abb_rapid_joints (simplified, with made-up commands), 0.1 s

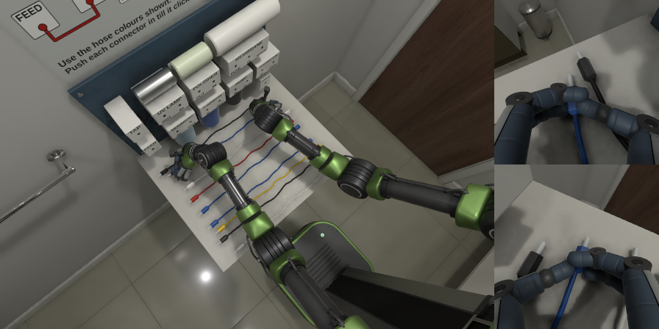R joints -14 37 61 -30 -60 154, 760 -199 9, 16 -70 -70, -88 -42 22, 1, tips 0 -11 126, 12 -1 126, -12 14 132. L joints -7 38 58 -25 -55 147, 783 279 8, 15 70 -69, 88 -42 -23, 0, tips 0 8 125, 12 3 126, -12 -15 130. Torso joints 557. Base. Camera 417 254 991, 20 -20 -96, -65 -76 2
T_ROB_R: MoveAbsJ [-14.4,36.7,61.4,-29.8,-60.1,154.0], v10, fine, tool0;
T_ROB_R: g_MoveTo 1.0;
T_ROB_R: Set_thumb [0.0,-11.3,126.3];
T_ROB_R: Set_index [11.5,-0.5,126.3];
T_ROB_R: Set_middle [-11.5,14.2,131.6];
T_ROB_L: MoveAbsJ [-6.6,38.5,58.0,-25.2,-55.2,146.6], v10, fine, tool0;
T_ROB_L: g_MoveTo 0.0;
T_ROB_L: Set_thumb [0.0,8.1,124.7];
T_ROB_L: Set_index [11.5,3.4,125.9];
T_ROB_L: Set_middle [-11.5,-14.6,130.1];
Set_torso [557.2];
Set_base [0.0,0.0,0.0];

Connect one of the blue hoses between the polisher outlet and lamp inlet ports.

T_ROB_R: MoveAbsJ [-14.4,36.8,61.3,-29.8,-60.0,154.0], v10, fine, tool0;
T_ROB_R: g_MoveTo 8.6;
T_ROB_R: Set_thumb [0.0,-14.3,126.4];
T_ROB_R: Set_index [11.5,5.5,126.8];
T_ROB_R: Set_middle [-11.5,17.9,131.5];
T_ROB_L: MoveAbsJ [-6.6,38.3,57.7,-25.3,-54.9,146.9], v30, fine, tool0;
T_ROB_L: Set_thumb [0.0,-2.9,116.9];
T_ROB_L: Set_index [11.5,9.5,121.8];
T_ROB_L: Set_middle [-11.5,1.7,121.8];
